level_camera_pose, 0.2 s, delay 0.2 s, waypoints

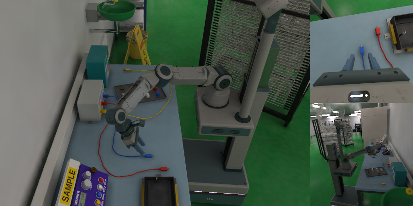R -30 991 880, 51 86 -2, -4 0 -100, 42. Base. Camera 1052, 2 63 78, 100 -3 0
R492748470551586498496500400042 B500500500

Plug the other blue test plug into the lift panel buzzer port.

R493748470550586500499501400042
